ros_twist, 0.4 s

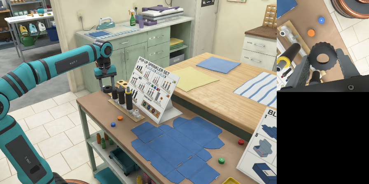R 497 -82 228, 1 0 -100, -78 62 -1, 53. Base. Camera -327 -784 793, 74 45 -49, 50 -87 -4

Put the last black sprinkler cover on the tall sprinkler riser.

twist: {linear: {x: 0.116, y: -0.061, z: 0.036}, angular: {x: 0.00, y: 0.00, z: 1.53}}
gripper: {position: 0.041}
cmd_vel: {linear: {x: 0.000, y: 0.000}, angular: {z: 0.000}}
